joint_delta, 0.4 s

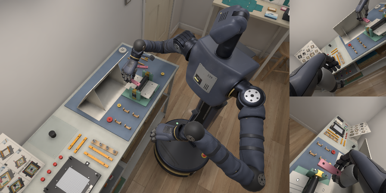R joints -19 42 33 140 63 -88 -4, 352 -337 217, 2 1 -100, 93 38 2, 18, tips 14 29 124, 21 61 126, 4 61 125, -13 55 122, -28 57 109. L joints 67 47 -48 119 85 -82 5, 461 120 342, 0 0 -100, -50 87 0, 34, tips 15 -23 125, 21 -72 125, 4 -71 126, -12 -72 122, -27 -74 109. Torso joints 827. Base. Camera 762 366 1194, -34 -46 -82, -83 56 4

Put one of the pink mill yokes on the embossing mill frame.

R447455462458471574386485t500512497i500494498m500495498r500500500l500500500 L500500500501500500500501t500500500m500499500r500500500l500500500 B500500500
